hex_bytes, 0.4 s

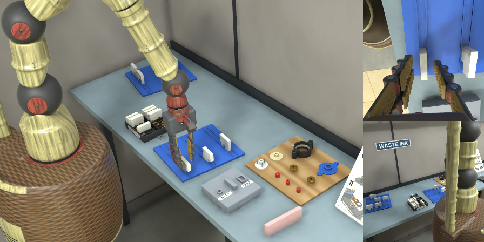R -96 1107 1390, 0 100 0, 87 -1 49, 35. Base. Camera 1171, -5 57 82, 100 9 0

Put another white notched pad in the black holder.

7FA80380D800800800F21800800800
